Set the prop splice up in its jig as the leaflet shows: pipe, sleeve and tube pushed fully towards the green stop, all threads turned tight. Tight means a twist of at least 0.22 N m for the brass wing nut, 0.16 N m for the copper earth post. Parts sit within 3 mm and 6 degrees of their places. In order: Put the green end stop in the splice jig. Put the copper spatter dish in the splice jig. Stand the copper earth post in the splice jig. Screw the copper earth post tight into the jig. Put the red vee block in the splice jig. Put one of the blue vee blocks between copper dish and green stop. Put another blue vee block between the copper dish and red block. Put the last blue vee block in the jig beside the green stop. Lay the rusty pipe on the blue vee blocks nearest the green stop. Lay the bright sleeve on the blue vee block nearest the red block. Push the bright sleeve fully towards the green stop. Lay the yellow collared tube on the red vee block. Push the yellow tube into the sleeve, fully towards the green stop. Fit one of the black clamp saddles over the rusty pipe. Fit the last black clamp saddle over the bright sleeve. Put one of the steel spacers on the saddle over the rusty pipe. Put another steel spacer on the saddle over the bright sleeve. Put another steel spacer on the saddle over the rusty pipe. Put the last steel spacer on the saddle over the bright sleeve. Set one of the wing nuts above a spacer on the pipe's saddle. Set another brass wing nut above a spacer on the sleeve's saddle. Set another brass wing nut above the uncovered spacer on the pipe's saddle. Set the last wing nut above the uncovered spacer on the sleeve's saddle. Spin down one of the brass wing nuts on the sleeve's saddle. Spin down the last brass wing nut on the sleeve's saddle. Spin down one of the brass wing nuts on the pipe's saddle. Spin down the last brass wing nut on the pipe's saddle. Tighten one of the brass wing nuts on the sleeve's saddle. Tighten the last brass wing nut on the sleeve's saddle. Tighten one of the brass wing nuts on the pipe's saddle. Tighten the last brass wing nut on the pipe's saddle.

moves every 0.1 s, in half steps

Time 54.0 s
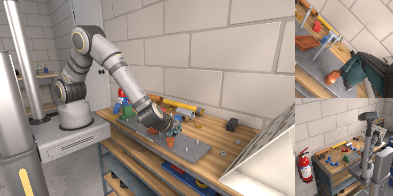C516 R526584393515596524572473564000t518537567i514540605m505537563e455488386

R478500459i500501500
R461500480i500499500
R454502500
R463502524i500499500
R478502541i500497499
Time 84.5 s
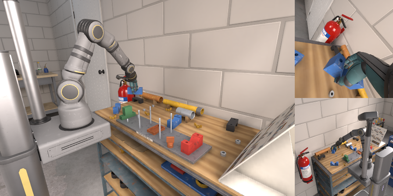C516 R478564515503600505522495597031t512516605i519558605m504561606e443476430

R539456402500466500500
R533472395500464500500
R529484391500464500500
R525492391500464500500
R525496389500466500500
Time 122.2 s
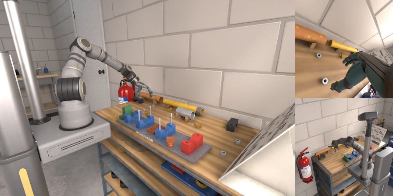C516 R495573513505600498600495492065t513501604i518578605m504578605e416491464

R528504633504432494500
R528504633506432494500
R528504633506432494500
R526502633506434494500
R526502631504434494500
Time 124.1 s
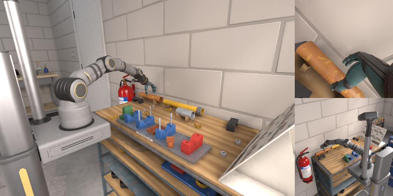C516 R505579560510599509574486566065t513501604i518578605m503578605e444514472

hold
R500498498
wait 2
R500510500
R500524500
R502540502
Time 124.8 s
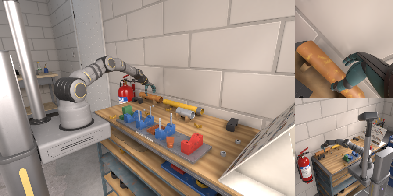C516 R505580560510599509574486566065t513501604i518578605m503578605e444514472

R504550502
R506554504
R506554502500500500500
R506546502
R504534500
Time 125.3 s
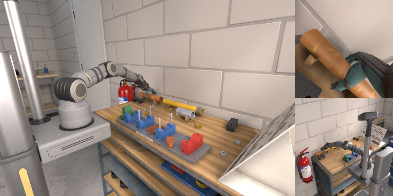C516 R506591561510599509574486566065t513501604i518578605m503578605e445522474

R504520500
hold
hold
Rt500504500i500496500m500497500
Rt500507500i500494500m500495500
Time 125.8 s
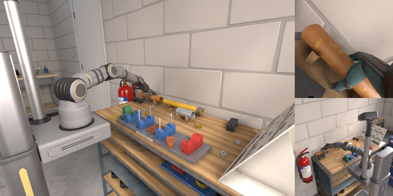C516 R506594561510599509574486566064t513501604i518578605m503578605e445525474

Ri500494500
Rt500506500i500494500m500495500
Rt500506500i500494500m500495500
Ri500494500m500495500
Rt500505500i500495500m500495500
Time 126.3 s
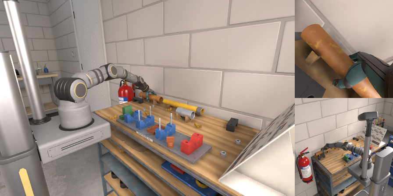C516 R506594561510599509574486566045t513510604i518567605m504570605e445525474

Rt500504500i500495500m500495500
Rt500504500i500495500m500495500
Rt500504500i500495500m500495500
Rt500504500i500496500m500495500
Rt500504500i500496500m500495500
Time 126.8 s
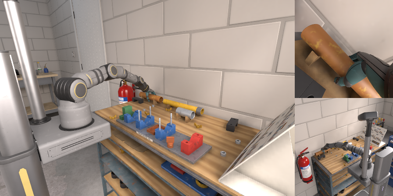C516 R506594561510599509574486566033t513516604i518560605m504562605e445525474

Rt500501500i500496500m500495500
Rt500498500i500496500m500495500
Ri500501500m500495500
Rm500494500
Rm500494500
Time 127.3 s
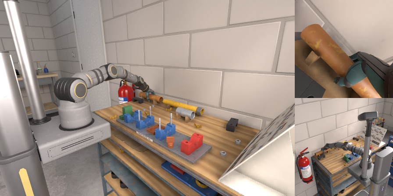C516 R506594561510599509574486566029t513515604i518558605m504555606e445525474

Rm500494500
Rm500494500
Rm500494499
Rt500502500m500499499
Rt500510499i500495499m500498498
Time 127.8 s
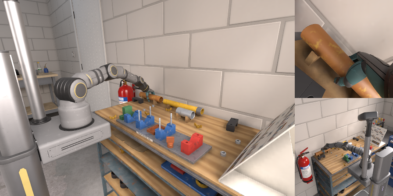C516 R506594561510599509574486566026t513515604i518559605m504548605e445525474

Rt501517497i499490498m500496498
Rt501520495i499488497m500493497
Rm500493497
Rt501516496i500489497m500491497
R502494498
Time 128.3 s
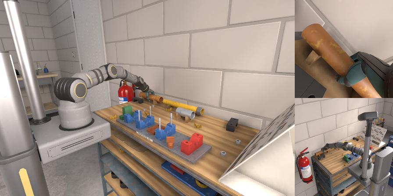C516 R506594561510599509574486566016t513522603i517554604m503546604e445525474

R502482498m501492497
R500466498i500491498
R500452500
R500448500
R500456498
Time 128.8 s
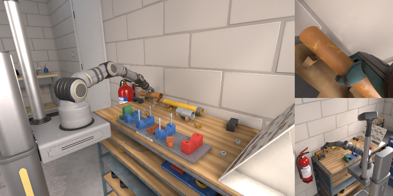C516 R506588561510599509574486566017t513521603i518554604m504546605e445521474

hold
hold
hold
hold
R500480498500502502500
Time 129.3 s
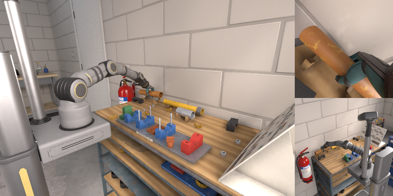C516 R506586561510599509574486566017t513521603i518554604m504546605e445520473

R500464498500504502500
R500440498500506500500
R500422498500510500500
R500402492500516500500
R503394484500522500500
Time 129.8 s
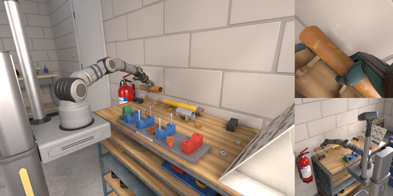C516 R506574561510599508578487561017t513521603i518554604m504546605e444516473

R505396470500532500500
R508408454500540500500
R513430441500548500500
R513448433500550500500
R515468429500552500500
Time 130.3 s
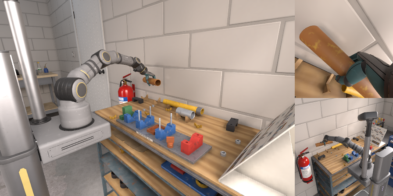C516 R508559551512599505593487535017t513521603i518554604m504546605e438507471

R516480427500550498500
R516488425500552498500
R516490423500552498500
R516494423500552500500
R518494423500550500500
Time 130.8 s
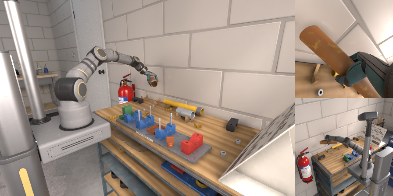C516 R512558536514599501599486499017t513521603i518554604m504546605e433503470

R518494423500550500500
R518494423498552500500
R516494423498552500500
R516494425500552500500
R516494423500550500500
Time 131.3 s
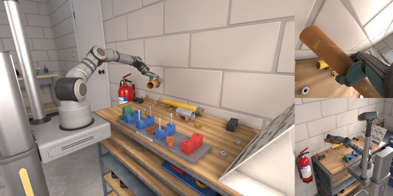C516 R515558522514599496593486467017t513521603i518554604m504546605e433502470

R516494423500550500500
R518494423500550500500
R518494425500552500500
R518494425500552500500
R518496425500552500500
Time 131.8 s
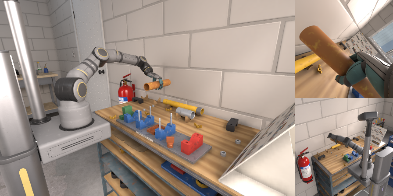C516 R518558505511599491573486433017t513521603i518554604m504546605e436503470

R518494423500550500500
R516494425500550500500
R514494425500550500500
R510496426500550500500
R505496428500550500500
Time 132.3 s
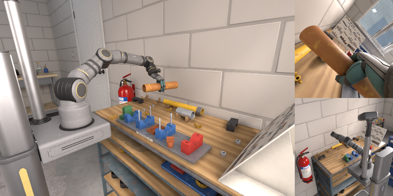C516 R521558491508599488548486413017t513521603i518554604m504546605e442505469

R499496430500550500500t502517496i499490497m500494497
R491498432500552500500
R485500433500552500500
R479502437498550500500
R473504439498550500500
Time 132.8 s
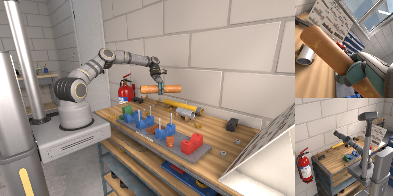C516 R519559477504599486513486402016t513521603i518554604m504546604e446505467

R467504442498550500500
R459506444500552500500
R453506446500550500500
R449508445500550500500
R446508447500550500500
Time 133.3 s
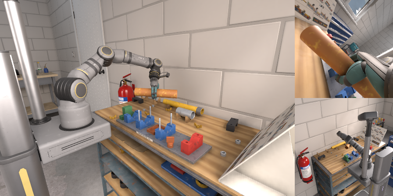C516 R509562465498599485474485405016t513521603i518554604m504546604e445502465

R444508447500552498500
R444508447498552500500
R444510449498550500500
R444510449500550500500
R444512449500550500500
